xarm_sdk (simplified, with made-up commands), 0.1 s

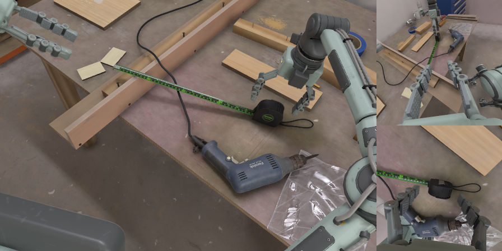R 578 -482 81, 7 18 -98, -34 -92 -20, 98. L 623 -6 268, -7 -82 -57, -100 8 0, 44. Camera 69 -222 715, 58 -5 -81, -8 -100 0
right.set_servo_cartesian([578.0, -482.0, 80.6, -168.7, -0.1, -20.2])
right.set_gripper_position(717)
left.set_servo_cartesian([623.4, -6.2, 267.6, 179.9, -55.1, -94.8])
left.set_gripper_position(320)

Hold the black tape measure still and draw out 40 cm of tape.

right.set_servo_cartesian([577.1, -486.1, 127.7, -168.7, 0.0, -20.1])
left.set_servo_cartesian([623.5, -6.0, 267.5, 180.0, -55.1, -94.7])
